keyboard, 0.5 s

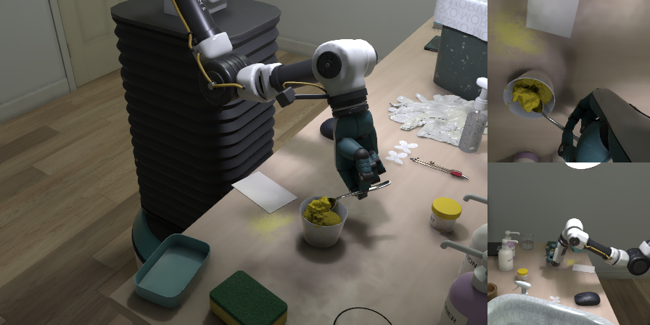R 200 472 591, 29 38 -88, 3 91 41, 0, tips 19 38 106, 19 50 107, 6 45 63, -10 43 56, -22 42 51. Camera 546, 0 57 82, 100 0 0

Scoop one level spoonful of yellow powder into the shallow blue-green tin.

> d5 r9 w1 k4 j14
